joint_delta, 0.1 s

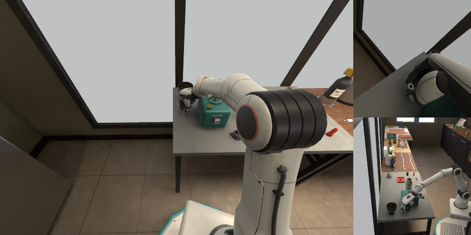R joints -24 23 97 17 28 -41, 660 327 34, 1 2 -100, 78 62 3, 12, tips 21 49 176, 34 82 179, 9 83 178, -14 57 89, -30 56 80. Torso joints 345. Base. Camera 19 182 633, 66 21 -72, 30 -95 0

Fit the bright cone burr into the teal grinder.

R500495496490509506488t501511497i499493498m500495498r500500496l501500497 B500500500
